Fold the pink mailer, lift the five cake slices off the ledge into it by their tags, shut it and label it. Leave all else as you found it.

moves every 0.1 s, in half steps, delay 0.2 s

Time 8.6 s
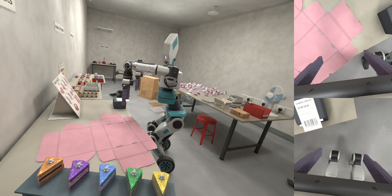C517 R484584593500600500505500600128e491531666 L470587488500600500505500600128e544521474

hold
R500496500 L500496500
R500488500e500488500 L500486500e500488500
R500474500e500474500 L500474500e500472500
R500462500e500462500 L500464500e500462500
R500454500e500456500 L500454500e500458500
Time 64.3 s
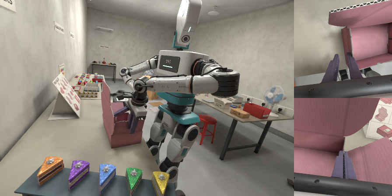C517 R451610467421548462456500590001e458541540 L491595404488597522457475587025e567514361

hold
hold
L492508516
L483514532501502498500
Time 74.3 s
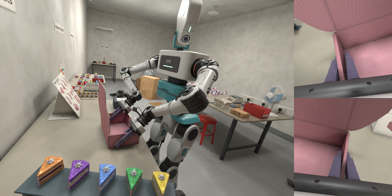C517 R445616464433567468451493587010e458540545 L472620405433566467466512593016e550535373

hold
R485526505510502508505
R485538505
R489540506
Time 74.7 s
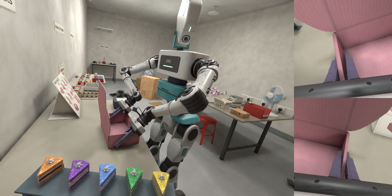C517 R445616463432566467451493587010e458540545 L472620405433566466465512593016e550536373

hold
R490540509511504504505
R492532510
hold
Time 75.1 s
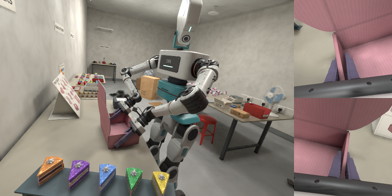C517 R444618463430563466450493587011e458541545 L472620404433566466465512593016e550536373

hold
R493542508511504500508
R494554509
R493548508509504504508
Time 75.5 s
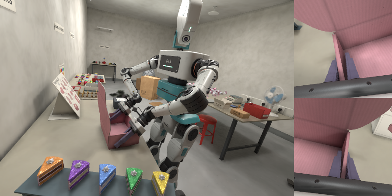C517 R444619463430563466451492587012e459542545 L472620404433566466465512593016e550536373

hold
R489534506
hold
hold
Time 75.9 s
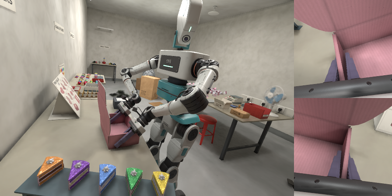C517 R445621463433567468451492587012e459542544 L472620404433566466465512593016e550536373

R487516506502502511510 L497502501497502503505
R487500506502502511516e503506488 L497492501499502504512
R487482506501504513500 L497482501
R490464503501504509500 L497470501499502502513
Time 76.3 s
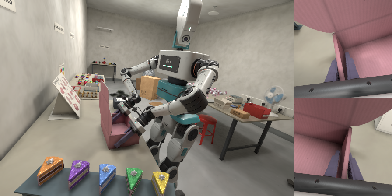C517 R445621463434568469450491586028e459542544 L472620404433566466465513593016e550536373

R499436502500504489500 L505440498510492491500e504452480
R505410504500508472500 L517412494524482482503e510422469
R508408514504508463500 L530406484527476480500
R507422526507506460500 L540418468524470482506
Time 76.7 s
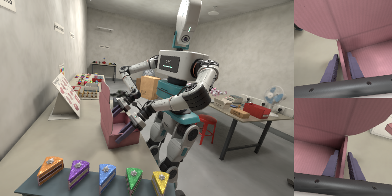C517 R444611464436571471453492588028e457538545 L473610405437571468462508592032e551531371

R500452556515504456500e492430559 L555444436516460487500
R493480583523502453500 L569470405509452493506
R491490595525500452500 L577482391505448498500e571480476
R492490598523500451500 L578482389503446497506
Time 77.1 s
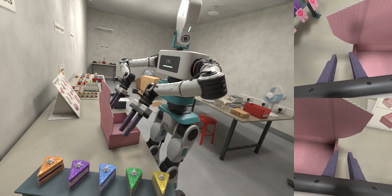C517 R445597473460590481455499589028e453523556 L483595394454582465440500580044e559517364

R496488599522500455500 L577480391503448497500
R501486601520500460500 L577480391503448497506
R516482607513500477500 L579480391503448497500e567482494
R529476612 L578480393503448497506e559478497
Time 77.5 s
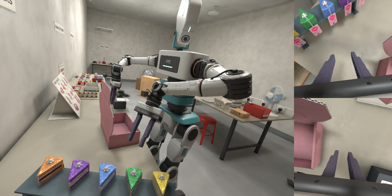C517 R443594495493600496455500589028e456515569 L500591370472584454414499550056e576514359

R534476616 L579480396503446497500
R531478607 L575482402503450497500
R519486566 L545490440503470497500
L516498481
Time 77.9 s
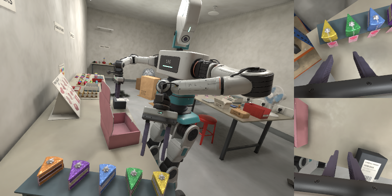C517 R449589519499600500455500589028e467511589 L518586346493586449401499512062e590510358

R500502500501500498500 L498502499498500499500
L497502501
hold
L501504498
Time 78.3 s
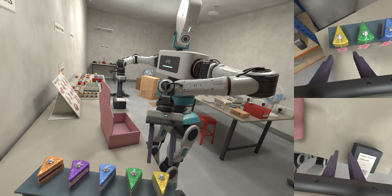C517 R451588525500600500455500589028e473510596 L521585341498586450400500504062e594509358

L500520489
L501538477
L500546472
L502548473500500500497
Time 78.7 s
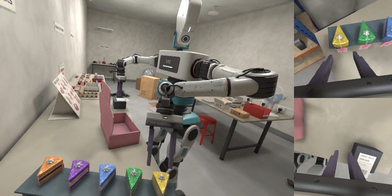C517 R451588525500600500455500589028e473510596 L522588340498586450400500504062e594510358

L502546473
L501542475
L500526483500500500477
hold
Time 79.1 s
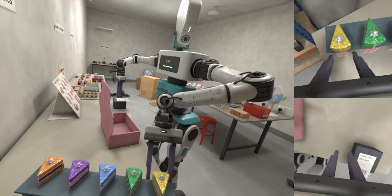C517 R451588525500600500455500589028e473510596 L522599333499586450400501504059e593513358

hold
hold
hold
L501498503504500500500
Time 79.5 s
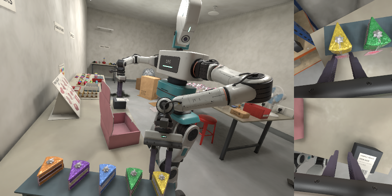C517 R451588525500600500455500589028e473510596 L522601332499586450400501504036e592514358

L501492513526500499500
L502478522548500497500
L501450520556500498500
L499424514552500499500e505470498
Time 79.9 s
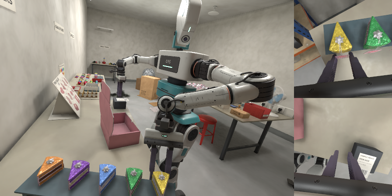C517 R451588525500600500455500589028e473510596 L522599334499592461400501504036e593513358

L497416501532500500500
L497420486515500500500
L500436472
L498450467
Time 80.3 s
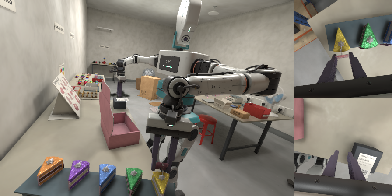C517 R451588525500600500455500589028e473510596 L522583335500600491400500504036e595508358

L500452485
L506452513498502499500
L519470557498508499500
L526492592497516501500
